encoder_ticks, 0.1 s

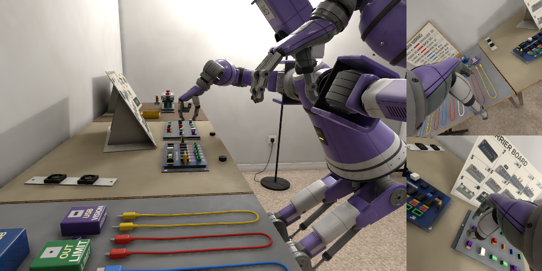R joints 126 69 -81 129 -117 78 -119, 502 -227 95, 0 0 -100, 100 0 0, 17, tips 15 25 124, 16 70 125, 6 43 74, -10 40 66. L joints 148 97 -62 127 100 -100 31, 348 367 259, 0 0 -100, -100 0 0, 96, tips 15 12 123, 21 -106 124, 4 -106 125, -13 -107 122. Torso joints 280. Base. Camera 567 865 317, -11 -96 -26, -99 11 1
3477,2837,1125,3514,722,2937,698,17,15,25,124,16,70,125,6,43,74,-10,40,66,3734,3153,1348,3494,3189,907,2404,96,15,12,123,21,-106,124,4,-106,125,-13,-107,122,280,0,0,2048

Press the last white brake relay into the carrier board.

3458,2948,1136,3523,751,2883,608,17,16,25,124,15,69,125,6,43,74,-10,41,65,3734,3152,1348,3495,3188,906,2404,96,15,12,123,21,-106,124,4,-106,125,-13,-107,122,280,0,0,2048
